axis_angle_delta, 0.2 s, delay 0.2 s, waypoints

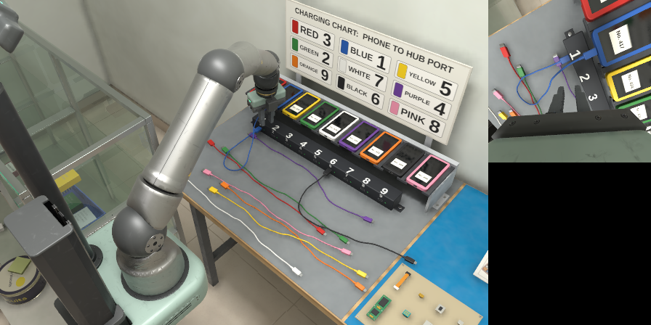R 621 187 924, 3 8 -100, 95 -33 0, 20. Base. Camera -172 -628 1879, 45 54 -71, 72 -69 -7

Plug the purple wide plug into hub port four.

position: -1.4 -2.9 -3.0; rotation: 0.00 0.00 1.00 23.5
base: 0.0 0.0 0.0
